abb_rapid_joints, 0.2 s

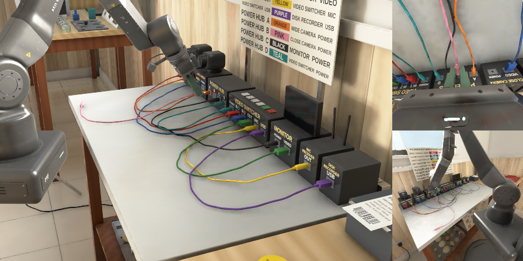R joints -46 45 96 -41 20 66, 533 351 66, 44 13 -89, -29 96 0, 11. Torso joints 430. Camera 549 -1052 534, -1 92 -40, 100 1 0
MoveAbsJ [-46.2,45.0,95.9,-41.4,19.7,66.1], vmax, fine, tool0;
g_MoveTo 10.7;
Set_torso [429.7];

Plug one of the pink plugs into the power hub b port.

MoveAbsJ [-45.3,47.3,93.2,-37.3,18.0,57.7], vmax, fine, tool0;
g_MoveTo 0.0;
